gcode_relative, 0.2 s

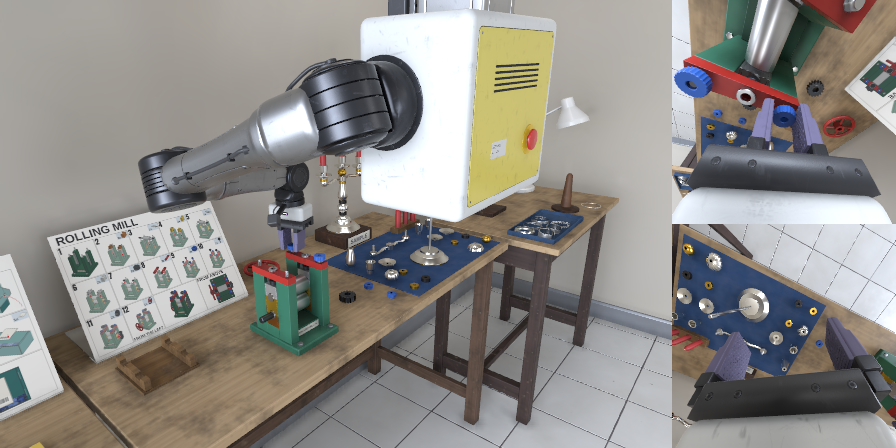R 327 -422 320, -31 -21 -93, -57 82 0, 94. L 436 -16 203, 0 0 -100, 96 26 0, 26. Base. Camera -376 710 625, 64 -70 -32, -74 -67 -2

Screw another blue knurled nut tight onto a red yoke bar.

T2 G91 G1 X0.1 Y0.1 Z0.0 A-0.3 B0.2 C-22.7 S0.2
